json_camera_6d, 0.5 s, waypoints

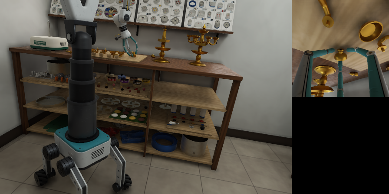R -110 -356 1533, 31 81 50, 4 -53 84, 46, tips 0 -29 200, 27 16 199, -24 14 199. Base. Camera 1016, 10 -94 -33
{"arm": {"position": [-0.110, -0.356, 1.533], "rotation": [-0.951, 0.241, 0.195, 0.037, -0.535, 0.844], "gripper": 0.046, "thumb": [0.000, -0.029, 0.200], "index": [0.027, 0.016, 0.199], "middle": [-0.024, 0.014, 0.199]}, "base": [0.000, 0.000, 0.000]}

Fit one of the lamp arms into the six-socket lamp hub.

{"arm": {"position": [-0.112, -0.363, 1.529], "rotation": [-0.951, 0.241, 0.195, 0.037, -0.535, 0.844], "gripper": 0.046, "thumb": [0.000, -0.030, 0.200], "index": [0.025, 0.015, 0.199], "middle": [-0.026, 0.014, 0.199]}, "base": [0.000, 0.000, 0.000]}
